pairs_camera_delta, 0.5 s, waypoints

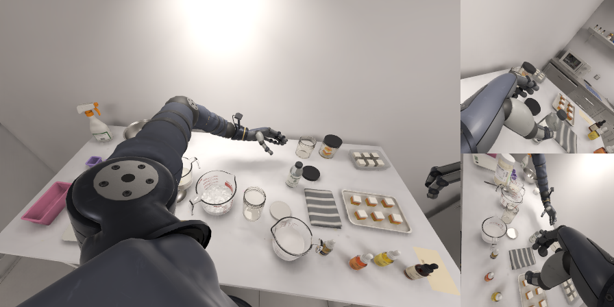R 428 91 355, -6 69 72, -69 -55 46, 43, tips 15 18 125, 24 76 125, 6 76 125, -10 40 66, -22 39 60. L 195 -32 771, 68 68 -28, -72 54 -43, 78, tips 15 0 125, 21 -93 126, 4 -93 126, -13 -94 122, -28 -94 107. Camera 1577, 0 -69 -72

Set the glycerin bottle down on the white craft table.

R: position x=+0 y=+0 z=+0 grip=-1 thumb thumb_x=+0 thumb_y=+0 thumb_z=+0 index index_x=+0 index_y=+0 index_z=+0 middle middle_x=+0 middle_y=+0 middle_z=+0 ring ring_x=+0 ring_y=+0 ring_z=+0 little little_x=+1 little_y=+0 little_z=-1 | L: position x=-2 y=-5 z=-2 rotation rx=-0.1 ry=+0.1 rz=+0.0 thumb thumb_x=+0 thumb_y=-1 thumb_z=+0 index index_x=+0 index_y=+0 index_z=+0 middle middle_x=+0 middle_y=+0 middle_z=+0 ring ring_x=+0 ring_y=+0 ring_z=+0 little little_x=+0 little_y=+0 little_z=+0
